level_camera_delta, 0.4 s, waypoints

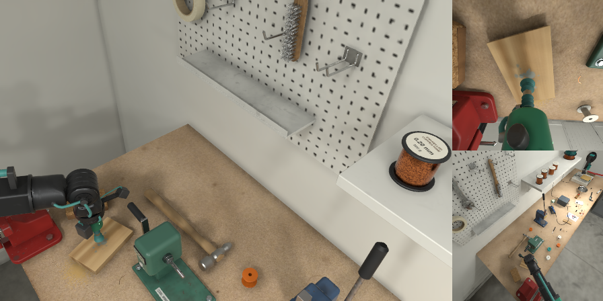R -295 852 580, 0 100 0, 86 0 -51, 40. Camera 888, 2 68 73, 100 -3 0

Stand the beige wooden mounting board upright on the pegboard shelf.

R502515499500500500460
